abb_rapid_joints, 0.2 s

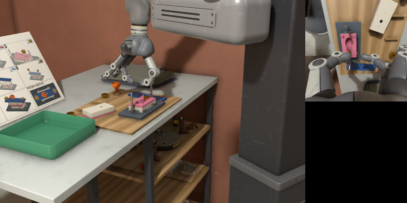R joints 45 70 47 105 -83 47 6, 566 -34 102, 0 10 -99, 91 40 4, 25, tips 0 -25 158, 30 122 160, 0 23 160, -30 123 159. Torso joints 959. Base. Camera -502 586 470, 79 -51 -33, -55 -84 -3
MoveAbsJ [44.6,70.0,46.6,105.2,-82.7,47.2,5.9], vmax, fine, tool0;
g_MoveTo 25.4;
Set_thumb [0.0,-25.5,157.7];
Set_index [30.3,121.6,159.8];
Set_middle [0.0,23.2,160.4];
Set_ring [-30.3,122.7,158.8];
Set_torso [958.5];
Set_base [0.0,0.0,0.0];

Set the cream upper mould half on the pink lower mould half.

MoveAbsJ [43.6,71.3,47.8,103.7,-80.4,47.5,7.0], vmax, fine, tool0;
g_MoveTo 35.2;
Set_thumb [0.0,-30.6,157.8];
Set_index [30.3,125.1,156.7];
Set_middle [0.0,28.4,160.4];
Set_ring [-30.3,125.2,156.4];
